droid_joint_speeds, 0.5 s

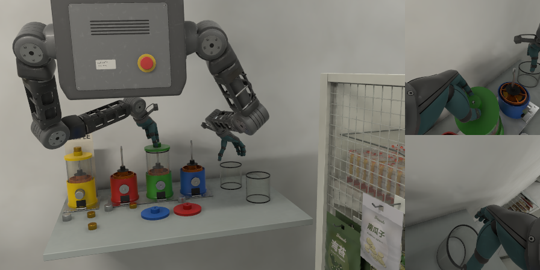R joints 19 32 -25 78 1 -74 76, 575 -416 145, 0 0 -100, 57 -82 0, 96, tips 16 -22 117, 21 116 118, 4 117 120, -12 116 116. L joints 28 11 -53 95 12 -69 51, 512 -74 246, -5 -25 -97, -98 17 1, 17, tips 16 -25 124, 16 -67 125, 6 -45 63, -10 -43 56. Torso joints 576. Base. Camera -1067 -79 572, 97 -12 -19, -13 -99 -3

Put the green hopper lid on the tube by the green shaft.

[0.00, 0.00, 0.00, 0.00, 0.00, 0.00, 0.00, 0.00, 0.000, 0.000, 0.000, 0.000, 0.000, 0.000, 0.000, 0.000, 0.000, 0.000, 0.000, 0.000, -0.02, 0.00, -0.01, -0.04, -0.02, 0.05, 0.00, 0.98, 0.000, 0.000, 0.000, 0.000, 0.000, 0.000, 0.000, 0.000, 0.000, 0.000, 0.000, 0.000, 0.000, 0.000, 0.000, 0.000]
